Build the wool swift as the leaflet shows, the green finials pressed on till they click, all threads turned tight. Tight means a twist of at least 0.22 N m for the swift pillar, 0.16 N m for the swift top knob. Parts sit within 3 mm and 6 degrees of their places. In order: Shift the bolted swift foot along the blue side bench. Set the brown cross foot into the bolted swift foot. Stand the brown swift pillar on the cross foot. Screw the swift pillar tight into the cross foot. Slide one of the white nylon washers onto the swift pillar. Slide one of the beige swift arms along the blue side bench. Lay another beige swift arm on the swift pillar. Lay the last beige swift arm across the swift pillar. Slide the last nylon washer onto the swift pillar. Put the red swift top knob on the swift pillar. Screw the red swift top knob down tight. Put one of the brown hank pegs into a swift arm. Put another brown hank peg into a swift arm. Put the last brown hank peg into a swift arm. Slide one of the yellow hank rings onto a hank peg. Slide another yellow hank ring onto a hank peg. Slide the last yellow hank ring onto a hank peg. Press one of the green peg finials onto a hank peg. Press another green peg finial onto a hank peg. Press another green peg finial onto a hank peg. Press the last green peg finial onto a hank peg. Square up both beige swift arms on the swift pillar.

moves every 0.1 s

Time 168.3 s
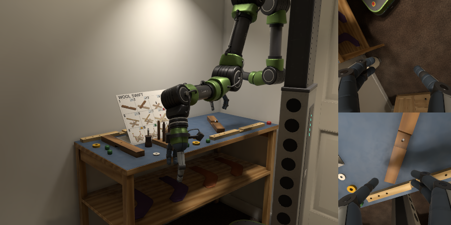C512 R582600748501600500591499541070t500456646i512543647m488543647e645541685 L503600495494598520520520404084t500551646i512450647m488450647e558533567

B496506455
B496508447
B496509440
B495510433
B495510428
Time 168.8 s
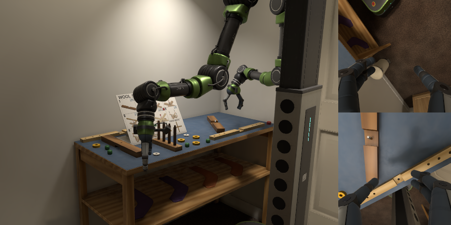C512 R607600751501600500598499521070t500456646i512543647m488543647e655541676 L475600520498598520499520402084t500551646i512450647m488450647e546533578

B495511423
B495511420
B494512418
B494512417
B494512417
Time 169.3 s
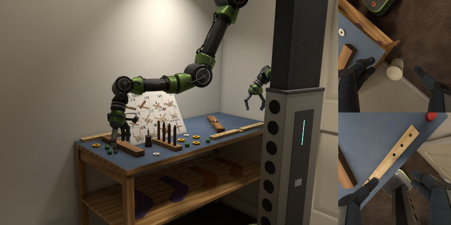C512 R642600745501600499600499491070t500456646i512543647m488543647e665541660 L448600564505598520470520407084t500551646i512450647m488450647e532533598

B494511418
B494511421
B495511424
B495511429
B496509434
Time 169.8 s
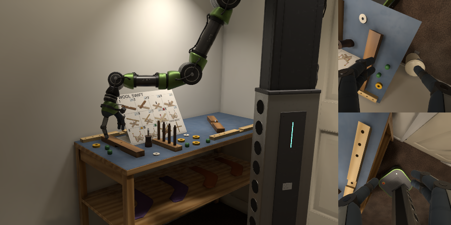C512 R671600731501600499593499464070t500456646i512543647m488543647e670541642 L434600611510598518446520419084t500551646i512450647m488450647e524533620

B496508441
B496507448
B496507456
B497505464
B498504473
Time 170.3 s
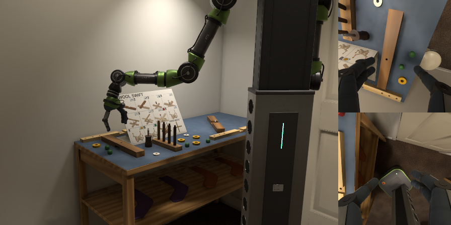C512 R687600718501600499586499448070t500456646i512543647m488543647e670541630 L433600640513598516433520429084t500551646i512450647m488450647e523533635

B499502483
B500501493
hold
hold
hold
